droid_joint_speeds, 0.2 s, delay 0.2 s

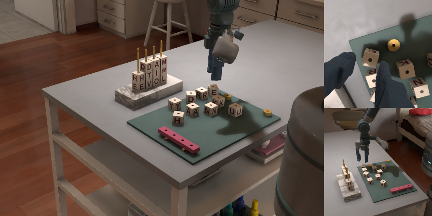R joints 11 52 97 -1 31 -71, 583 -120 83, 1 0 -100, -88 48 -1, 36. Torso joints 220. Base. Camera -387 827 679, 70 -53 -47, -59 -81 2

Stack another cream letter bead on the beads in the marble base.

[0.00, 0.01, -0.01, -0.01, 0.00, -0.01, 0.60, 0.000, 0.000, 0.000, 0.00]
